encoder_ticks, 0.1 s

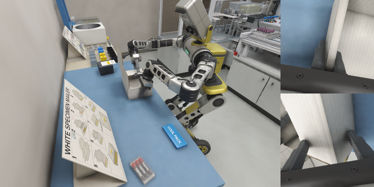R joints 78 23 -67 83 104 -80 43, 469 19 849, -15 60 -78, 19 -76 -62, 77. L joints 87 59 -84 120 -110 88 75, 448 242 804, 35 9 -93, 25 -97 0, 9. Torso joints 234. Base. Camera 440 1047 1399, 1 -81 -59, -100 1 -3
2932,2314,1289,2990,3235,1137,2536,77,3033,2718,1095,3416,792,3054,2902,9,234,0,0,2048

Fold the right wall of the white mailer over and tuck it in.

2969,2282,1235,2982,3187,1112,2573,61,3023,2725,1087,3426,771,3036,2902,0,233,0,0,2048
